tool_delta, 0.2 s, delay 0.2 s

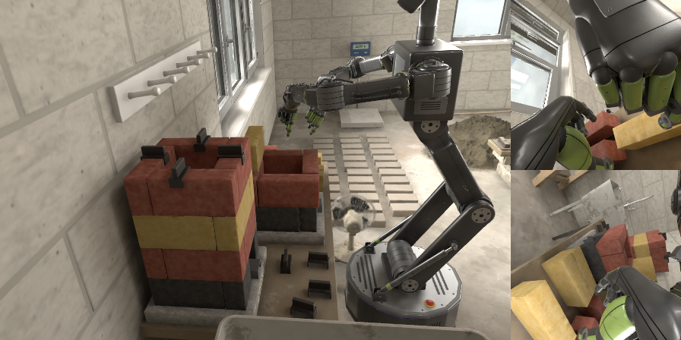R 203 589 1574, -50 87 -1, -1 -1 -100, 42, tips 15 8 124, 15 85 126, 6 44 74, -10 40 66, -21 39 60. L 102 589 1576, -22 98 1, -2 0 -100, 42, tips 15 -8 125, 15 -86 126, 6 -44 75, -10 -40 66, -21 -39 60. Base. Camera 813, -3 44 90, 100 7 0

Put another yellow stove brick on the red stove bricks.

R547504549512505521501t500500500i500500500m499500500r500501499l501500500 L535484560506495523501t500500500i500500500m500500500r500501500l500501500 B500500500
